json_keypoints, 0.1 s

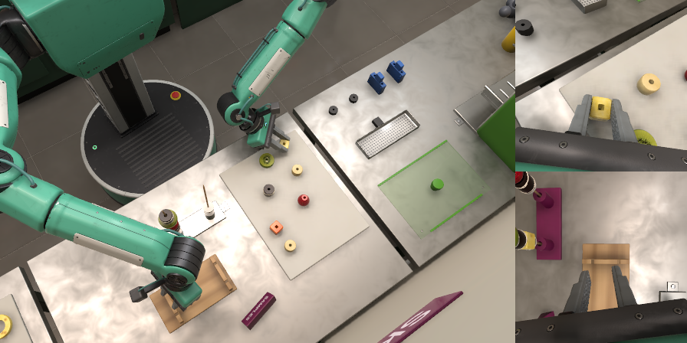R 755 -265 912, 2 -34 -94, -100 -8 1, 30. L 583 230 812, 54 46 -71, 64 -77 -1, 26. Base. Camera 956 -197 1936, -29 26 -92, 63 78 2
{"right": {"points": [752.5, -224.4, 1025.2, 779.8, -263.5, 912.3, 730.1, -267.4, 912.6]}, "left": {"points": [518.4, 175.4, 897.3, 598.1, 212.4, 812.3, 568.3, 248.1, 812.6]}, "base": [0.0, 0.0, 0.000]}

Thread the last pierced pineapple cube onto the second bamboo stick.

{"right": {"points": [752.4, -224.5, 1025.2, 779.8, -263.6, 912.3, 730.0, -267.5, 912.6]}, "left": {"points": [518.4, 174.8, 899.6, 597.7, 212.5, 814.8, 569.0, 246.9, 815.1]}, "base": [-0.1, 0.1, 0.000]}
